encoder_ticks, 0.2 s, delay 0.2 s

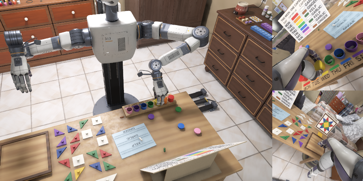R joints -40 73 83 119 89 -96 12, 353 -494 278, 0 0 -100, 100 0 0, 96, tips 15 -12 123, 21 106 124, 4 106 125, -13 107 122, -28 104 102. L joints 102 52 -120 135 -140 73 -79, 452 179 50, 1 0 -100, -100 -8 -1, 29, tips 14 -24 124, 23 -68 125, 6 -69 125, -10 -43 56, -22 -42 51. Torso joints 579. Base. Camera 1266 -197 1025, -68 20 -71, 27 96 1
1594,2875,2988,3404,3062,952,2186,96,15,-12,123,21,106,124,4,106,125,-13,107,122,-28,104,102,3207,2638,678,3588,459,2878,1147,29,14,-24,124,23,-68,125,6,-69,125,-10,-43,56,-22,-42,51,579,0,0,2048

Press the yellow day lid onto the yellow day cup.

1595,2876,2989,3404,3063,950,2186,96,15,-12,123,21,106,124,4,106,125,-13,107,122,-28,104,102,3212,2640,680,3592,469,2883,1146,34,14,-21,124,23,-72,125,6,-72,125,-10,-44,56,-21,-41,52,579,0,0,2048
